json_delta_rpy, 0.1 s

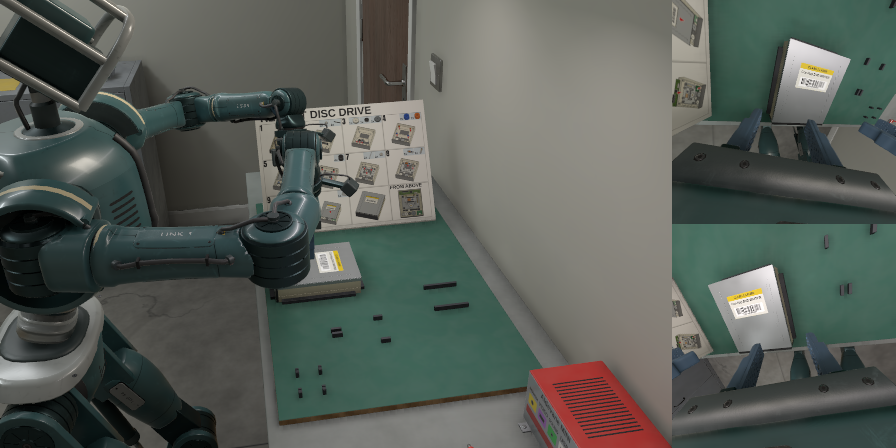R 423 62 159, 1 21 -98, 1 -98 -21, 60. L 423 251 157, 0 -32 -95, 1 -95 32, 60. Base. Camera 341 -1009 762, 11 88 -47, 99 -15 -3

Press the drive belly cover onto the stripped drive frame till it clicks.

{"done": true}
